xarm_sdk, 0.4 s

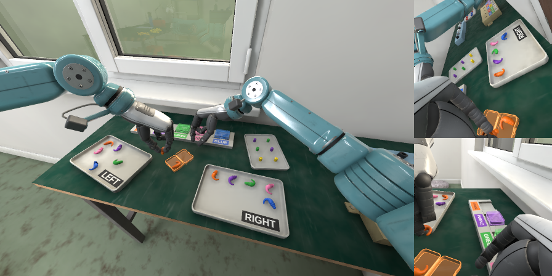R 605 128 40, -49 31 -82, 53 85 0, 5, tips 15 33 124, 15 62 125, 7 43 74. L 523 202 65, -1 0 -100, -35 94 0, 0, tips 15 -36 124, 16 -56 125, 6 -44 67. Base. Camera 284 19 357, 72 17 -67, 23 -97 0
right.set_servo_cartesian([604.6, 128.5, 39.7, 179.9, -35.3, 148.1])
right.set_gripper_position(43)
right.move_thumb(15.4, 32.6, 124.2)
right.move_index(15.3, 61.9, 125.4)
right.move_middle(6.7, 43.1, 73.8)
left.set_servo_cartesian([523.2, 202.4, 65.3, 179.7, -0.3, -159.7])
left.set_gripper_position(0)
left.move_thumb(15.2, -36.5, 123.9)
left.move_index(16.2, -55.9, 125.3)
left.move_middle(6.2, -44.1, 66.7)
base.move(0.0, 0.0, 0.0)

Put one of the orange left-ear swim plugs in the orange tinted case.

right.set_servo_cartesian([604.6, 128.6, 39.9, 180.0, -35.1, 148.0])
right.set_gripper_position(46)
right.move_thumb(15.5, 32.4, 124.2)
right.move_index(15.1, 61.9, 125.3)
right.move_middle(6.6, 43.1, 74.0)
left.set_servo_cartesian([526.5, 188.7, 57.3, 180.1, -0.1, -159.6])
left.move_thumb(15.9, -42.1, 122.3)
left.move_index(17.2, -51.2, 124.1)
left.move_middle(6.1, -44.0, 66.4)
